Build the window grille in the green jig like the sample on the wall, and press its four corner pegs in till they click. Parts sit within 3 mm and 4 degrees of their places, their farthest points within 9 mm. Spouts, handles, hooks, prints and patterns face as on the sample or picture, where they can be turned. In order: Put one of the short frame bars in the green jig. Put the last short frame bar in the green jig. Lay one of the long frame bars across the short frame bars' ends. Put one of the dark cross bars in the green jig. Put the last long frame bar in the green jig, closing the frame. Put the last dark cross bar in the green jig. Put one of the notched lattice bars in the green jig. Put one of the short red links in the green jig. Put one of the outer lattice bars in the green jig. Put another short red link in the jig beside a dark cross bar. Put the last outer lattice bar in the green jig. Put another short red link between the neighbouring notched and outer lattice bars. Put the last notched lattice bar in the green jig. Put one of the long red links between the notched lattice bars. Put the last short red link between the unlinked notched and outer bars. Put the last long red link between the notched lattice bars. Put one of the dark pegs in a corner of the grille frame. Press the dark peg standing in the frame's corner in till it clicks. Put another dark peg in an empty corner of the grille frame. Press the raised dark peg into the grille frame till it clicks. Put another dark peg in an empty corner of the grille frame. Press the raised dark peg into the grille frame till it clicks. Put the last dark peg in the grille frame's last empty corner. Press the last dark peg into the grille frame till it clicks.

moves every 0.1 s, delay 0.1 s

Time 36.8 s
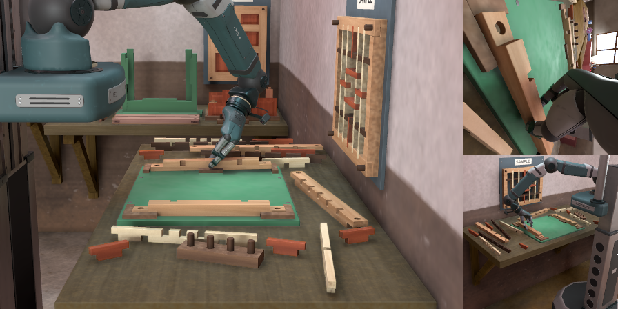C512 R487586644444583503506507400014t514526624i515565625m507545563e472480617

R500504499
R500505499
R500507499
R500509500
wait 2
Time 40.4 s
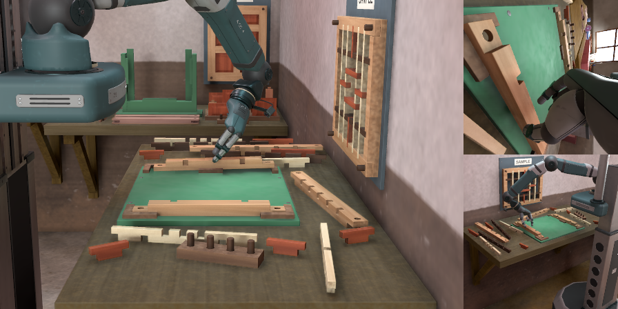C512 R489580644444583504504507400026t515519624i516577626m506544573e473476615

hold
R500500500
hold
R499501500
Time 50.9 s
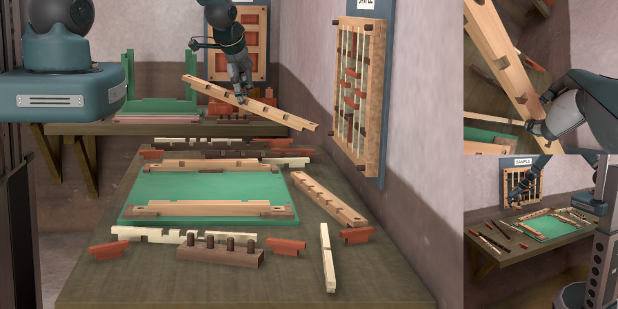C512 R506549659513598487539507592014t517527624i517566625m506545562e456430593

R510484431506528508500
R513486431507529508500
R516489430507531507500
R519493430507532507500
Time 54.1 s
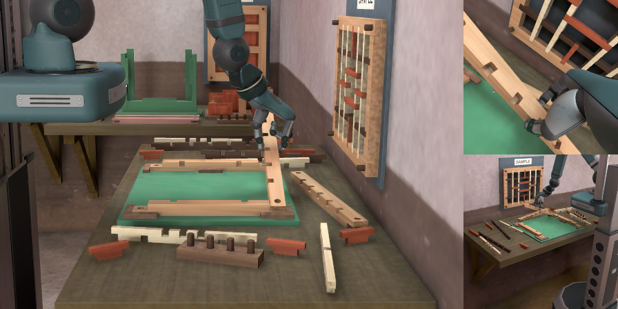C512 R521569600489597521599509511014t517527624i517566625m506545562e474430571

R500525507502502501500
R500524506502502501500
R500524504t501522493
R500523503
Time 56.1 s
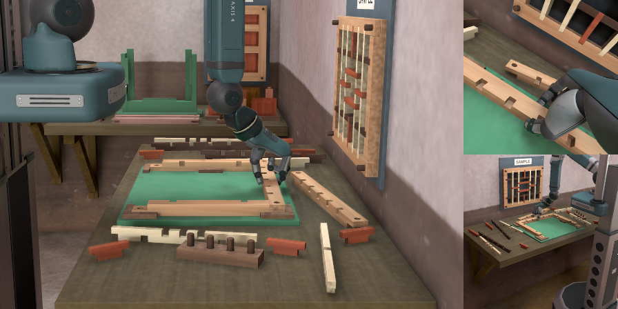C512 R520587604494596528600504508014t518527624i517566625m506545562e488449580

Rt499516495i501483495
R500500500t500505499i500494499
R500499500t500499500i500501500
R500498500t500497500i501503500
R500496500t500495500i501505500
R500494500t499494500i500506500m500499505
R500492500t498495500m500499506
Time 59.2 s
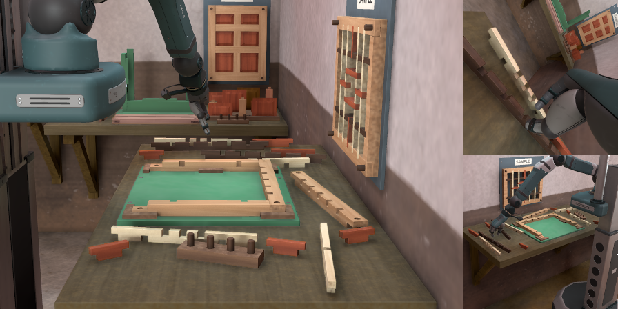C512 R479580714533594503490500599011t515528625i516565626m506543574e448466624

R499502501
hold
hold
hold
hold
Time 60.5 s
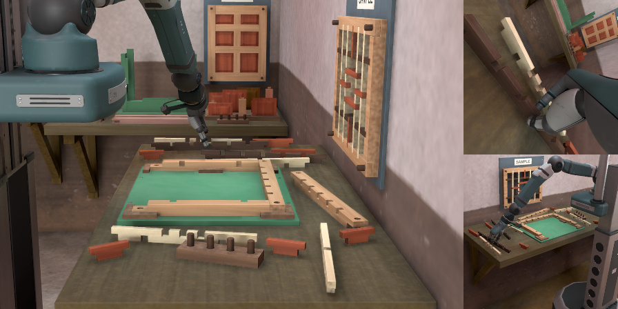C512 R478589715534594504488500599002t515534625i516559626m506543574e449474627

R500501500t500506498i501494498m500500499
Rt501512495i502489495m500500497
Rt502518493i503485493
R500499499m500500497
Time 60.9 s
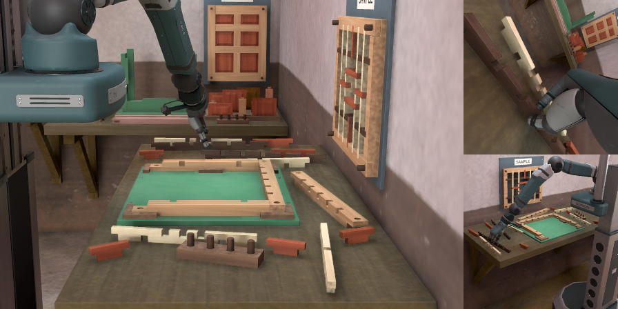C512 R478590715534594504488500599000t515535624i516557626m506544572e449475627

R500496500i502484494m500500497
R500491500t501515495m500500497
R499485500t502515495m500500497
R499480499
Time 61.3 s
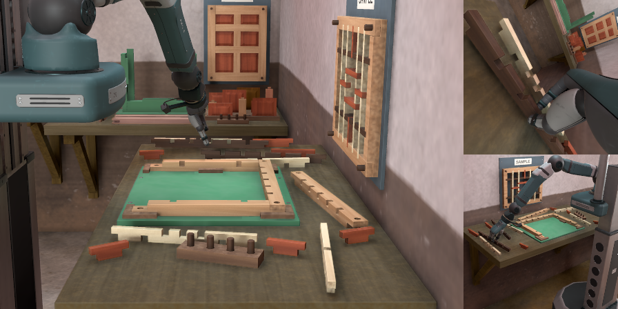C512 R478587715534594504488500599000t515536624i516558626m506544569e449473627

R500475500m500500497
R501474500
R501482500
Rm500500497
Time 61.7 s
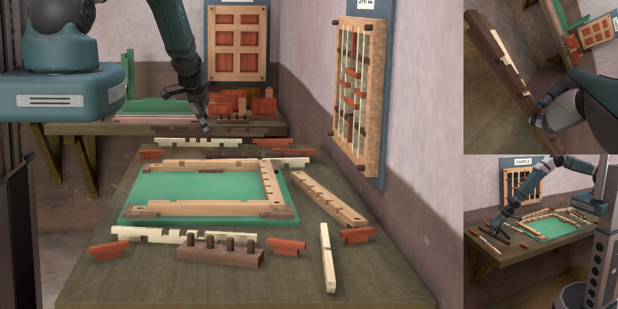C512 R478578715534594504488500599000t515536624i516557625m506544566e448466625

hold
hold
R500495499m500501499
R499489498
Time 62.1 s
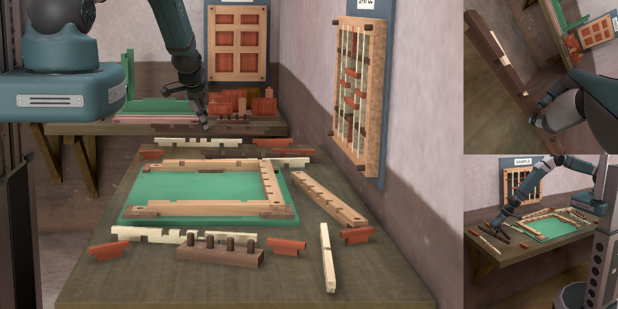C512 R478577715534594504488500599000t515536624i516558625m506544563e448465624

R498481494
R495477487
R491476473
R487478459
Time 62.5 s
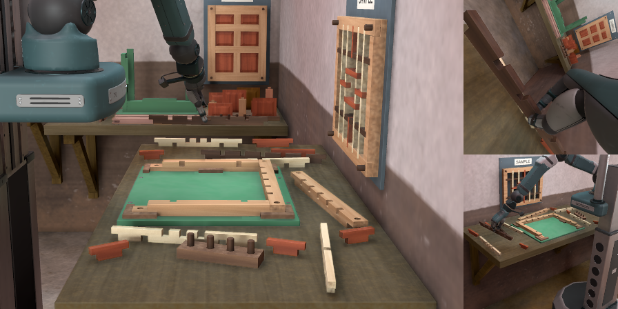C512 R477569711534594504488500599000t515536624i516558626m506545563e447458622

R483482447
R480487439
R479492435
R479494435
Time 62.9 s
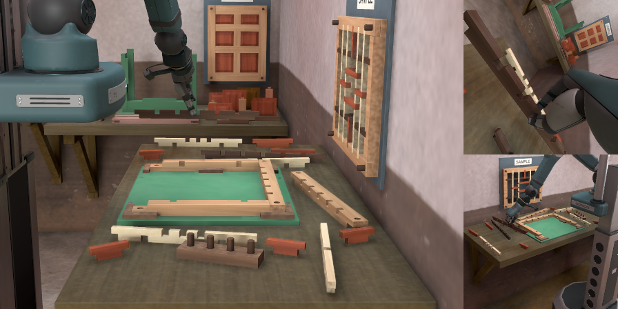C512 R469563689534594505488499599000t515536624i516558625m506545563e444442611

R481497439
R483498446
R487500460
R492500474
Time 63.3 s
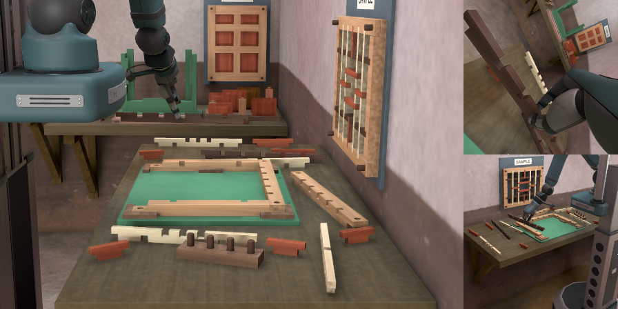C512 R462561665534594505488499599000t515536624i516557625m506545563e440431601

R497500487
R499500496
hold
hold
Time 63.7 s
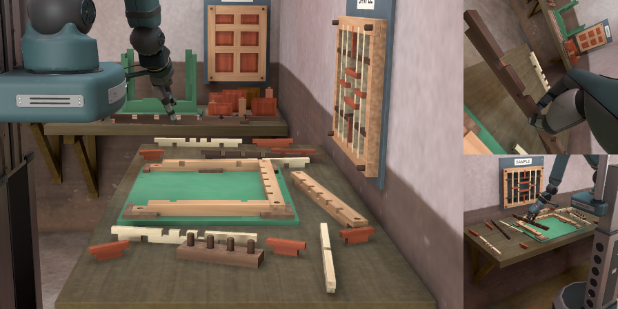C512 R460561660534594504488500599000t515536624i516558625m506545563e440429599

hold
B500500493
B500500480
R501500499 B500500463
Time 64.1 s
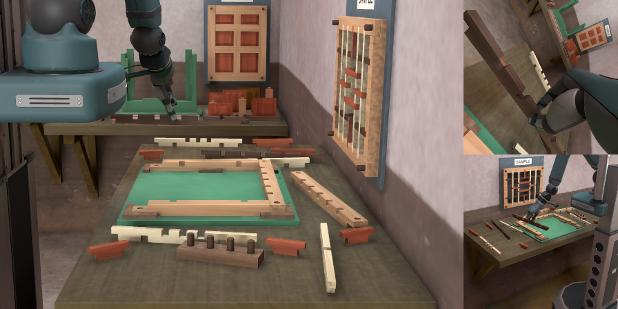C512 R462561660534594504489500599000t515536624i516558625m506545563e440429599

B500500449
R501500499 B500500439
B500500431
B499500426
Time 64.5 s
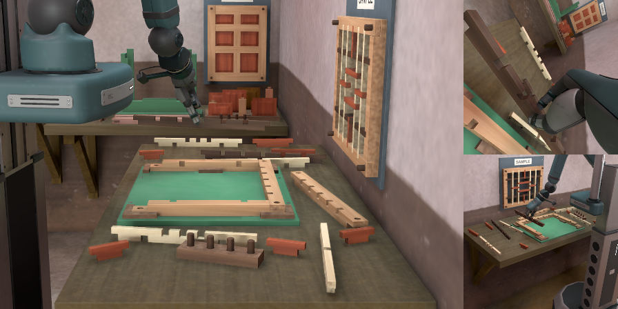C512 R479561650535594498505500600000t515536624i516558625m506545563e447429594

R501499499 B499500424
B499500425
B500500430
R500500500 B499500439
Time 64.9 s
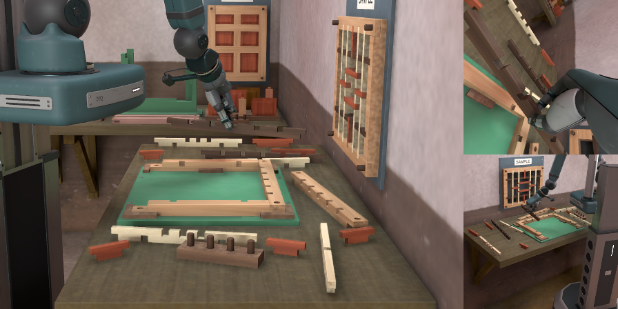C512 R499561632533594491526500596000t515536624i516557625m506545563e456429585

B499500450
B499500462
B499500477
R500500500t503515495 B498500491
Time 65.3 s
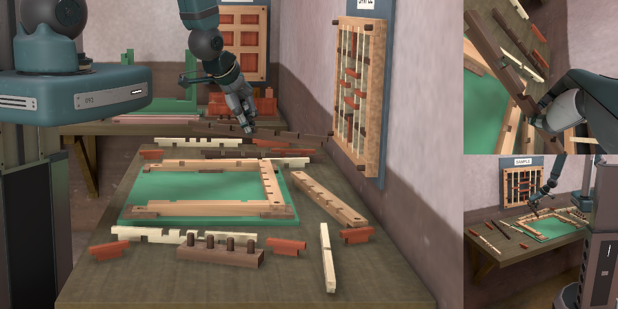C512 R510561619532594487539500592000t515536624i516557625m506545563e461429577

R499500501 B492500497
B480500496
B466500490
B455501483
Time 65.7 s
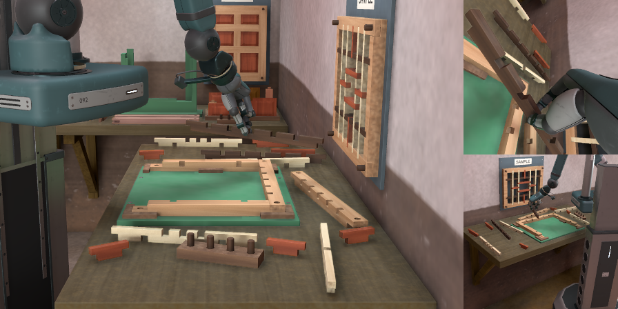C512 R506562622532594487539500592000t516536624i516557625m506545563e458429578

B446501479
B440502479
B435502479
B433502479
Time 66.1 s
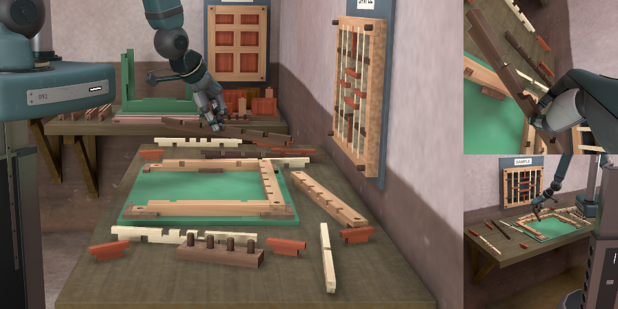C512 R488561628531594485543500590000t516536624i516557625m506545563e440429586

B433502481
B437502481
B443502484
B451502487
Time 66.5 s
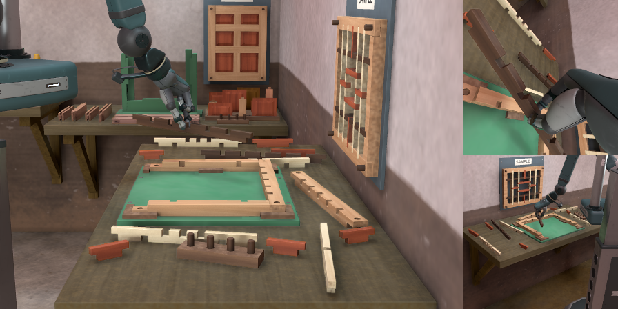C512 R468561637530594483548500588000t516536624i516557625m506545563e418429598

B461502490
B473502494
B486501499
hold
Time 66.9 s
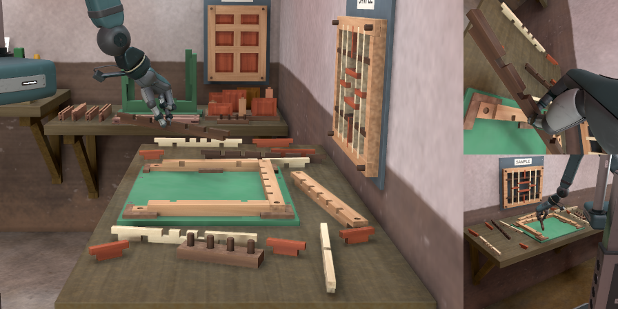C512 R458561642530594482551500586000t516536624i516557625m506545563e405429605

hold
hold
hold
hold
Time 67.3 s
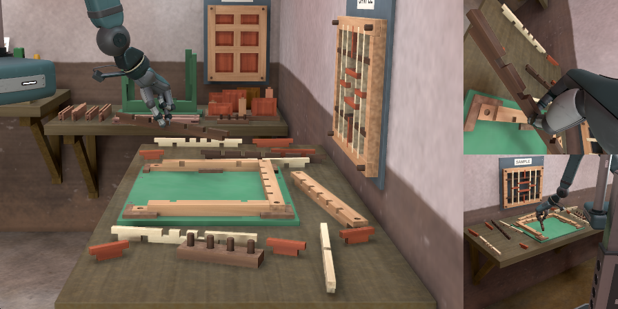C512 R458561642530594483550500586000t516536624i516557625m506545563e404429606

hold
R500499499500501500500 B500500500
R502498493502504501500
R504496485503509503500
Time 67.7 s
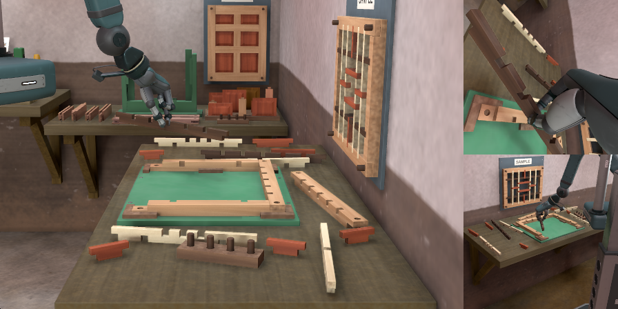C512 R458561642529594483551500586000t516536624i516557625m506545563e404429606

R508492472506517505500
R511489461509524507500
R514488450512531508500
R516489444514535508500
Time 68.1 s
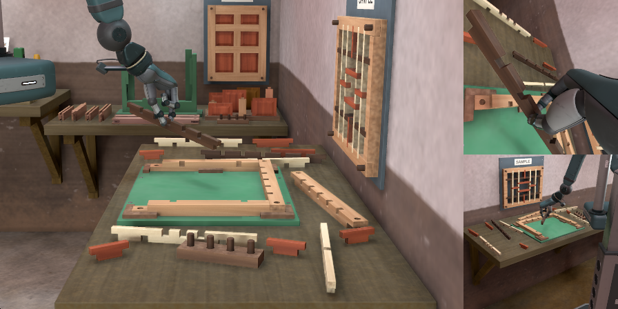C512 R461558630517598487572497569000t516536624i516557625m506545563e404426600

R517491441514536507500
R516494442514535506500
R513498448512531505500
R510502457510525504500
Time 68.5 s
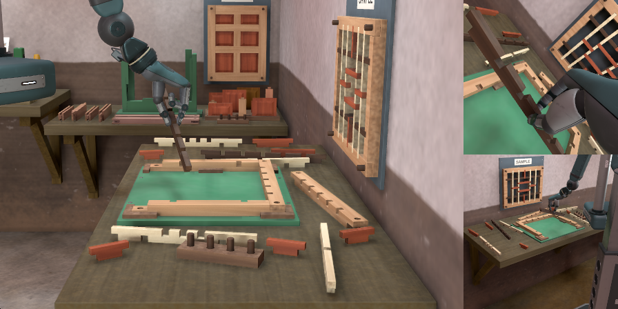C512 R467555608504600503597496524000t516536624i516557625m506545563e403423588

R507504471506516502500
R504504483503509501500
R502503491
hold
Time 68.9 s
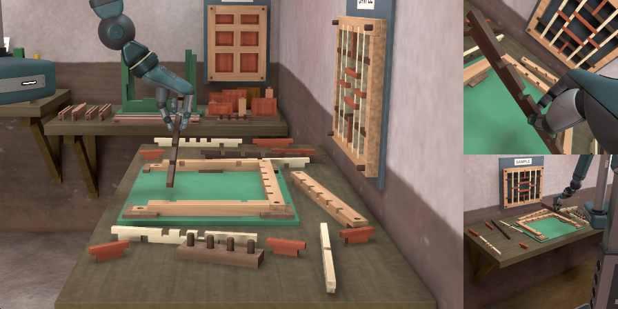C512 R469556599502599511600498503000t516536624i516557625m506545563e406424583

hold
hold
R500505500499498498500
R500510501498497497500
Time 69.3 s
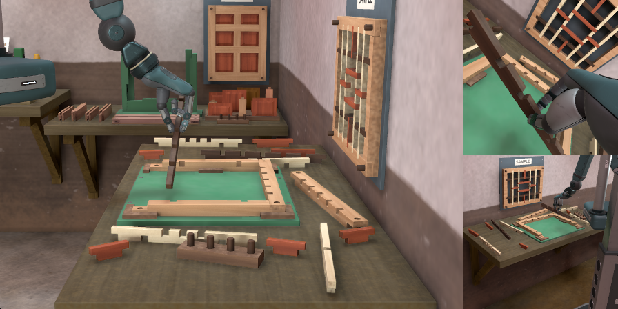C512 R469557598502599510600498503000t516536624i516557625m506545563e406424583

R500513501
R500513501
R500510500
R500508500
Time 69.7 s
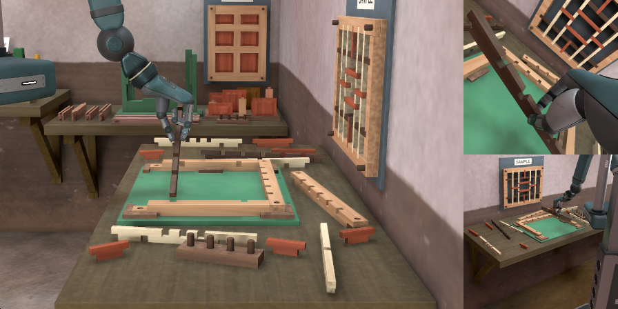C512 R469562599504600509600495506000t516536624i516557625m506545563e411427584

R500506500
R500507501
R500515505501500500500
R499523509
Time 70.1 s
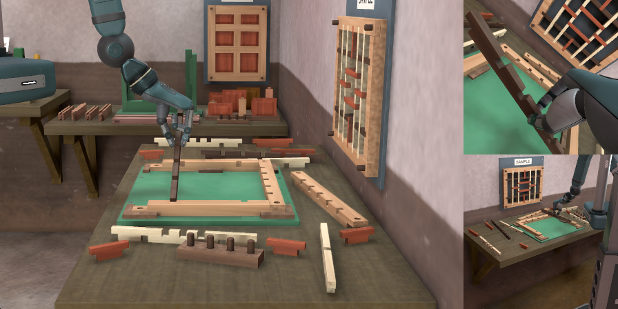C512 R470565599504600509600495506000t516536624i516557625m506545563e414429584

R500527509502500500500
R500528507
R499528504t501514495i503483493
R499526501
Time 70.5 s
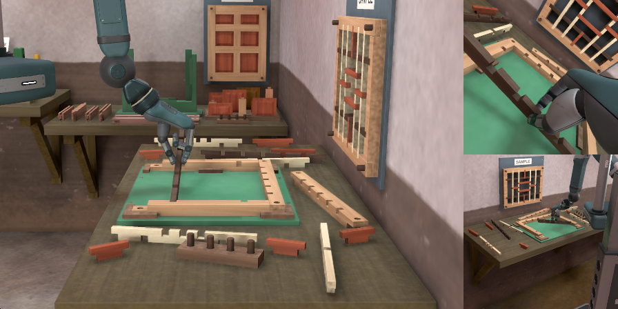C512 R469577602504599511600496506000t516536624i516557625m506545563e422438588

R500518500500500500500
R500510500
R499504500
hold
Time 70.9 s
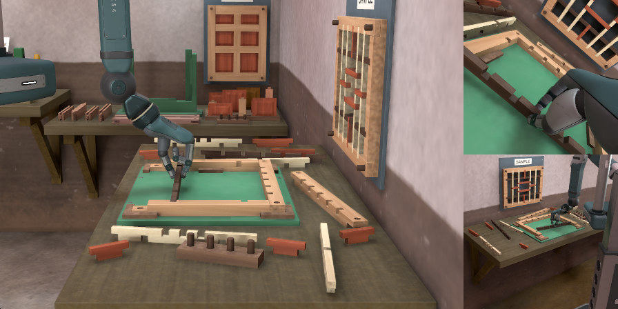C512 R469583602504599511600496506000t516536624i516557625m506545563e428445589

hold
hold
R500502500
R500505500501501499500
R500506500
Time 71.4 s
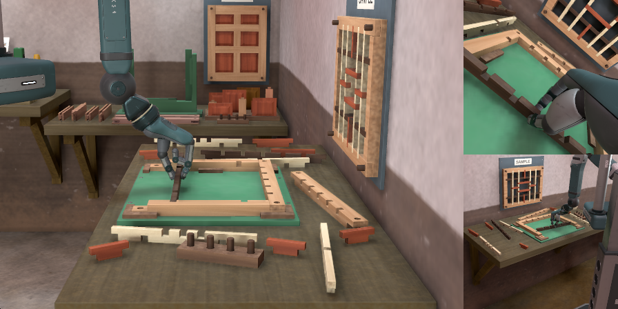C512 R469584602504599511600496506000t516536624i516557625m506545563e429446589

R500505500
R500505500
R500505500
R500504500
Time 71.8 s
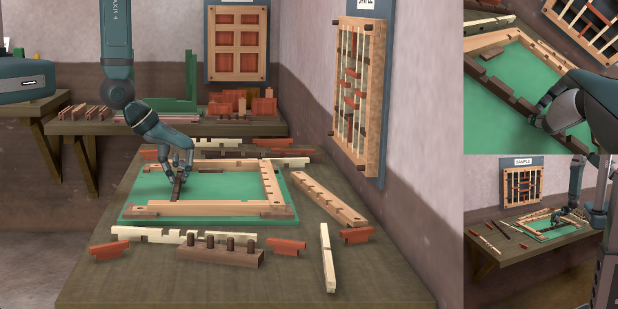C512 R469587602505599512600495505000t516536624i516557625m506545563e430448589

R500503500
hold
R499503500
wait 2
R500502500t500508498i501492497
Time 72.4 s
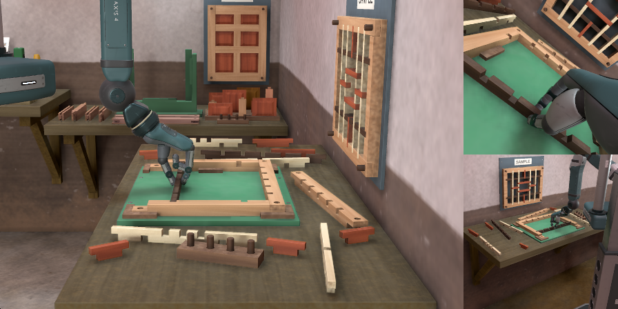C512 R470587602505599512600494505001t516535624i516557625m506545563e431449589

R500501500t500499500i500499500
R499500500t500498500i500502500
R499499500t500496500i499504500
R499497500t500494500i499507500m500500502
R500495500i499507500m500500504
R500492500t500497500i500505500m500500505
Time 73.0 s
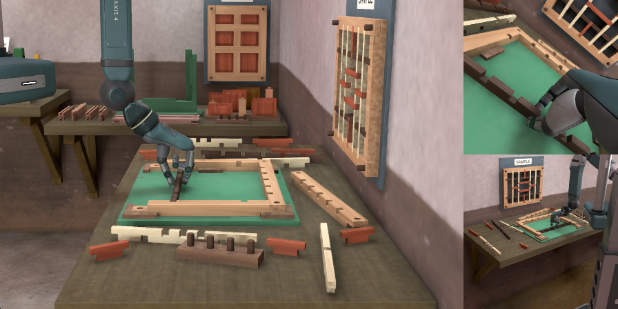C512 R469587602505599512600495505007t516531624i515561625m507545563e430449589

R501489500t499500500i500502500m500499507
R506484499
R513480497499500500500m500500502
R527480495497499500500m500500502
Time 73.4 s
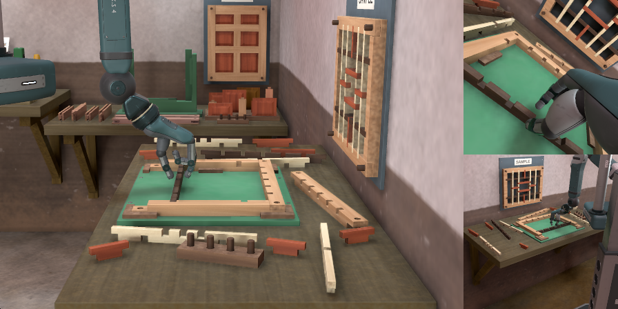C512 R470582602505599512600495505012t515528625i515566625m507544571e428445589

R540482493496498500500t500494500i500505500m500500502
R552487491494497501500t500491500i500508500
R560492489494496501500m500500502
R564496488494496500500
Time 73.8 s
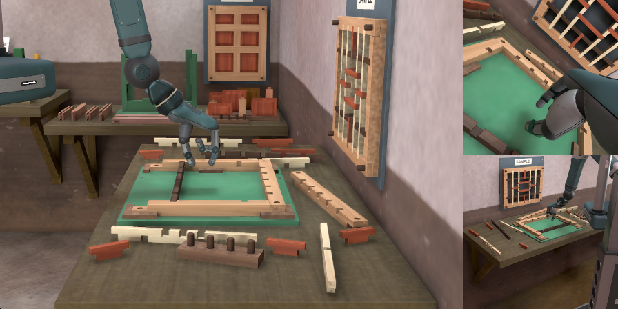C512 R486575600504600506600496508018t515524625i515570625m507544573e426441586

R565498488494496500500i500502500
R565501487494495500500
R565503487494495499500
R563505488494495499500
